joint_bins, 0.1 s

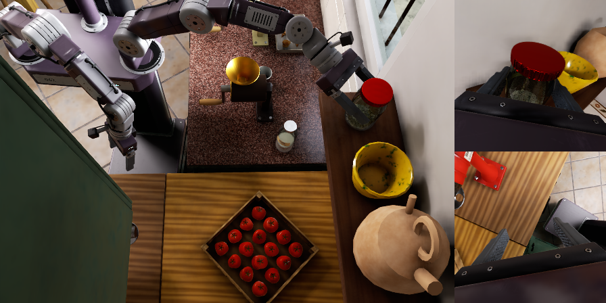R joints -56 53 76 -18 56 113, 368 150 234, 17 -20 -96, -73 -68 1, 90. L joints 77 45 48 50 28 127, 313 858 580, 55 76 -35, 82 -58 2, 79. Torso joints 866. Camera 801 544 1403, -38 -4 -92, -9 100 0

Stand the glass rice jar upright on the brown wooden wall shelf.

128 128 127 128 128 128 210 128 129 127 127 128 129 160 128
